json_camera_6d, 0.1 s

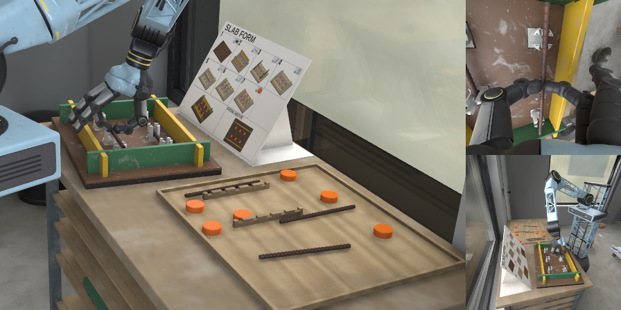R -301 -61 1881, -38 89 25, -84 -23 -49, 1, tips 0 -14 158, 30 95 176, 0 11 161, -30 94 176. Camera 1556, 6 -92 -39
{"arm": {"position": [-0.301, -0.061, 1.881], "rotation": [0.379, 0.395, -0.837, -0.842, -0.228, -0.488], "gripper": 0.001, "thumb": [0.000, -0.014, 0.158], "index": [0.030, 0.095, 0.176], "middle": [0.000, 0.011, 0.161], "ring": [-0.030, 0.094, 0.176]}}

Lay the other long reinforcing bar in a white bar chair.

{"arm": {"position": [-0.301, -0.049, 1.885], "rotation": [0.379, 0.396, -0.837, -0.843, -0.226, -0.489], "gripper": 0.000, "thumb": [0.000, 0.007, 0.142], "index": [0.030, 0.095, 0.176], "middle": [0.000, -0.022, 0.134], "ring": [-0.030, 0.095, 0.176]}}
